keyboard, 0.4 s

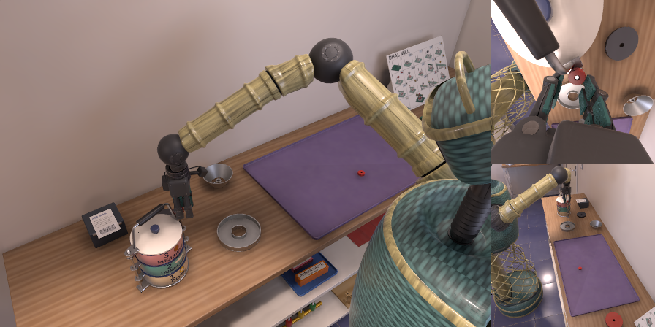R -214 880 832, 0 100 0, -10 0 99, 37. Base. Camera 1087, -2 65 76, 100 3 0

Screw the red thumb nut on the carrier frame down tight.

> a7 w12 q45
